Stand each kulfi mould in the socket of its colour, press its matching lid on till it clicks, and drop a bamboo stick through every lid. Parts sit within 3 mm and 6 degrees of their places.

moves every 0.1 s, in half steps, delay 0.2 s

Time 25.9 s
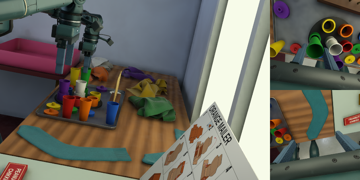C516 R457570515499600500495500400110e414532458 L464601641500600500495500400045e416546700

L500544500
L499538502
L500522500
L500510500
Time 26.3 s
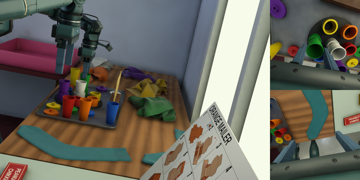C516 R457570515499600500495500400110e414532458 L464609641500600500495500400045e416549700

hold
hold
L500500500500500500511
L500496500
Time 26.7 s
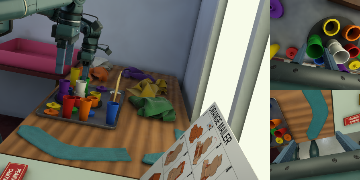C516 R457570515499600500495500400110e414532458 L464611641500600500495500400045e416549700

L500480500
L501460498e504480500
L501442487
L504432471
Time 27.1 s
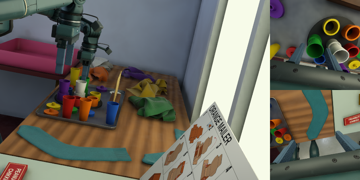C516 R457570515499600500495500400110e414532458 L464608641500600500495500400056e417547700

L508452440
L514482412
L515498398
L514504395
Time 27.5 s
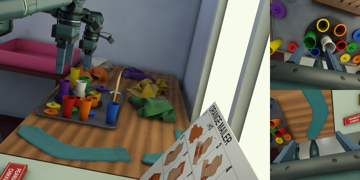C516 R457570515499600500495500400110e414532458 L465597631500600500495500400056e426546693

L515508398e561508424
L515510398500500500500e557504418
L515512400e550508415
L514514397e544510408
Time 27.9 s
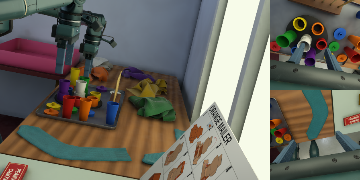C516 R457570515499600500495499400110e414532458 L469598609500600500495500400056e440547676

L513514399e537506409
L514516402
L512516410
L511516424
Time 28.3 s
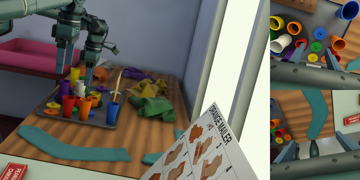C516 R457570515499600500495499400110e414532458 L472601586500600500495500400056e449549655

L507516449
L504512471500500500500
L503506488
hold
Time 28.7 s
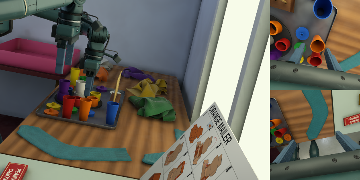C516 R457570515499600500495500400110e414532458 L474604572500600500495500400056e451551643

hold
L499500502
L497502501
L496512500
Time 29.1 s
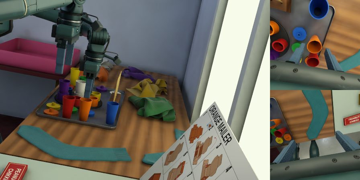C516 R457570515499600500495500400110e414532458 L474604571500600500495500400056e451551643

L495522502
L495530502
L497532501
L500524500
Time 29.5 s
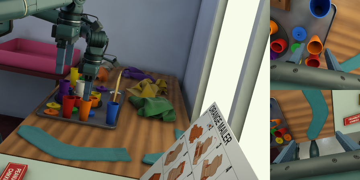C516 R457570515499600500495500400110e414532458 L473609571500600500495500400056e450553643

L501514498
hold
hold
hold
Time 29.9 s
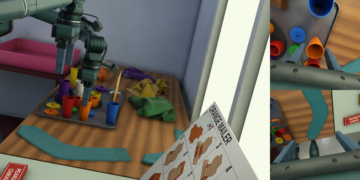C516 R457570515499600500495500400110e414532458 L473612571500600500495500400056e450555643

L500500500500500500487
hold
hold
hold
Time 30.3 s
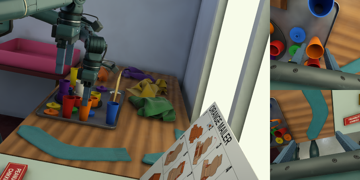C516 R457570515499600500495500400110e414532458 L473612571500600500495500400045e450555643

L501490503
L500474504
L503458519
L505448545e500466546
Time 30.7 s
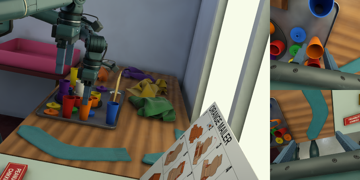C516 R457570515499600500495500400110e414532458 L473610572500600500495500400044e450554644

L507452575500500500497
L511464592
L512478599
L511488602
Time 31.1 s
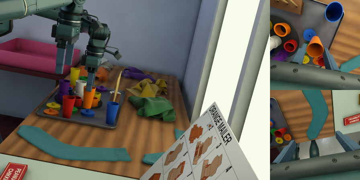C516 R457570515499600500495500400110e414532458 L475600586500600500495500400042e448549657

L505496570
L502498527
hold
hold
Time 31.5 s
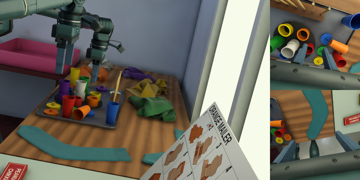C516 R457570515499600500495500400110e414532458 L476598601500600500495500400042e444548669

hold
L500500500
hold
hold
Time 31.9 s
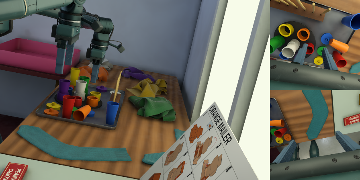C516 R457570515499600500495500400110e414532458 L476598601500600500495500400042e444548669

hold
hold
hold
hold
